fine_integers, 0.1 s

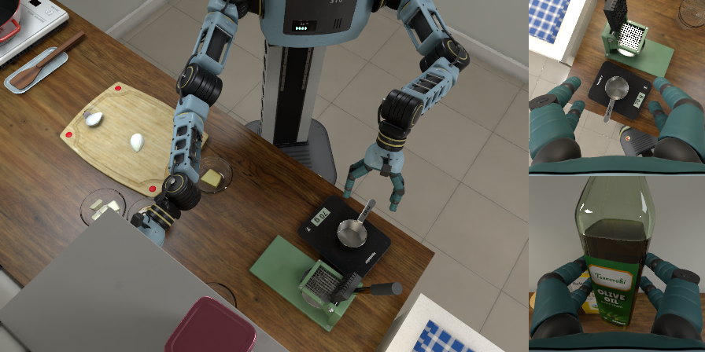R 776 -554 1124, 70 -69 -18, -70 -71 0, 57, tips 18 -34 130, 19 40 131, -19 38 131, -19 -36 131. L 656 28 1123, 45 -20 -87, -41 -91 0, 92, tips 19 55 131, 19 -54 131, -19 -54 131, -19 54 131. Camera 1108 -318 2084, -48 10 -87, 13 99 4
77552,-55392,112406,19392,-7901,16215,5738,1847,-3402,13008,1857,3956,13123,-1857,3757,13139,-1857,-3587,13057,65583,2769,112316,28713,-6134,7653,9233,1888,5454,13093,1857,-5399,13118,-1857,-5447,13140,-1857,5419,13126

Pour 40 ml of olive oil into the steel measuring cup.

77475,-55331,112698,19372,-7888,16232,4264,1857,-321,12003,1857,-1247,10923,-1857,-1286,10947,-1857,1074,11069,65488,2809,112454,28697,-6128,7653,9245,1885,5477,13088,1857,-5438,13110,-1857,-5497,13129,-1857,5383,13119
